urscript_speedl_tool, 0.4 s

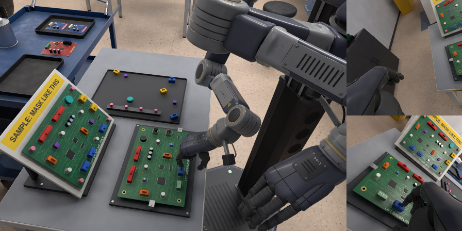R 80 686 475, -1 100 0, -99 -1 16, 26, tips 15 18 124, 15 76 126, 6 44 74, -10 40 66, -22 39 59. L 200 445 236, 0 100 0, 94 0 33, 96, tips 15 12 123, 21 -106 124, 4 -106 125, -13 -107 122, -28 -104 102. Base. Camera 751, 3 70 71, 100 -4 0

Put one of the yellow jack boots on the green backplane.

speedl(in_tool([-0.153, 0.064, -0.031, -0.01, 0.00, 0.31]), a=5) # right
rq_move(184) # right
set_thumb([0.000, 0.000, 0.000]) # right
set_index([0.000, -0.002, -0.003]) # right
set_middle([0.000, 0.000, 0.000]) # right
set_ring([0.000, 0.000, 0.000]) # right
set_little([0.000, 0.000, 0.000]) # right
speedl(in_tool([0.000, 0.002, -0.001, 0.00, 0.00, 0.00]), a=5) # left
rq_move(0) # left
set_thumb([0.000, 0.000, 0.000]) # left
set_index([0.000, 0.000, 0.000]) # left
set_middle([0.000, 0.000, 0.000]) # left
set_ring([0.000, 0.000, 0.000]) # left
set_little([0.000, 0.000, 0.000]) # left
set_base([0.000, 0.000, 0.000])
